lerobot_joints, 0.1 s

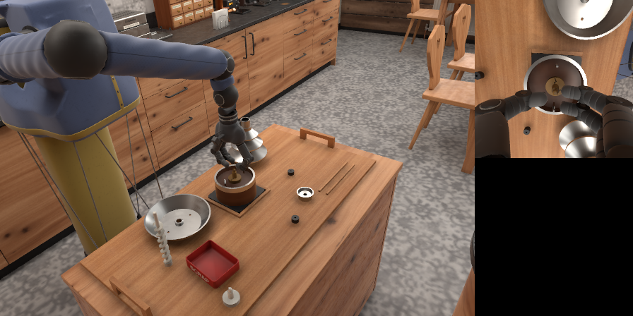R joints 104 16 -114 105 -67 7 6, 703 29 145, 1 0 -100, -99 15 -1, 21, tips 0 -23 158, 15 21 160, -15 22 160. Torso joints 716. Base. Camera 1296 -821 863, -47 69 -55, 85 51 -8
{"j1.pos": 104.2, "j2.pos": 16.2, "j3.pos": -113.9, "j4.pos": 105.3, "j5.pos": -67.5, "j6.pos": 7.1, "j7.pos": 6.3, "grip.pos": 14, "thumb_x.pos": 0.0, "thumb_y.pos": -22.5, "thumb_z.pos": 158.4, "index_x.pos": 15.2, "index_y.pos": 21.1, "index_z.pos": 160.0, "middle_x.pos": -15.2, "middle_y.pos": 21.6, "middle_z.pos": 160.3, "t1.pos": 715.7, "forward.pos": 0.0, "left.pos": 0.0, "turn_left.pos": 0.0}

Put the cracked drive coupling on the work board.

{"j1.pos": 102.6, "j2.pos": 15.8, "j3.pos": -114.6, "j4.pos": 104.7, "j5.pos": -66.8, "j6.pos": 5.5, "j7.pos": 6.0, "grip.pos": 14, "thumb_x.pos": 0.0, "thumb_y.pos": -23.1, "thumb_z.pos": 159.0, "index_x.pos": 15.2, "index_y.pos": 21.4, "index_z.pos": 160.5, "middle_x.pos": -15.2, "middle_y.pos": 21.9, "middle_z.pos": 160.4, "t1.pos": 715.7, "forward.pos": 0.0, "left.pos": -0.1, "turn_left.pos": 0.0}
